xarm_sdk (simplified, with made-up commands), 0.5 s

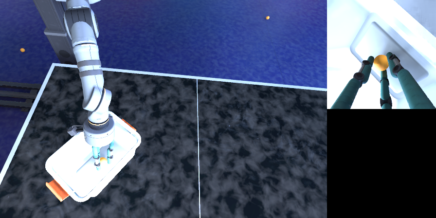R 251 -732 790, -5 -37 -93, -73 64 -21, 38. Camera 454 -948 1582, 2 51 -86, 100 6 6
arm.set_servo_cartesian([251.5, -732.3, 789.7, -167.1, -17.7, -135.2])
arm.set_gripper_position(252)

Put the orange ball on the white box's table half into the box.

arm.set_servo_cartesian([251.6, -732.5, 790.4, -167.2, -17.8, -135.2])
arm.set_gripper_position(346)
